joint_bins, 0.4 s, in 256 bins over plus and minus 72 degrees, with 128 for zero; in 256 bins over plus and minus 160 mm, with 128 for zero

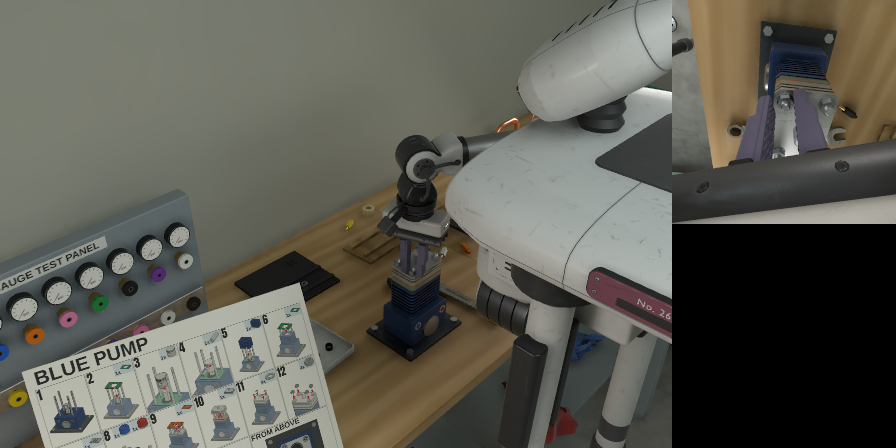R joints 89 107 -68 145 -63 87 128, 493 -46 1003, 1 0 -100, 94 35 1, 19. Torso joints 626. Base. Camera -176 713 1751, 64 -55 -54, -67 -74 -3

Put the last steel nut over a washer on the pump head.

128 130 136 123 135 133 123 43 128 128 128 128
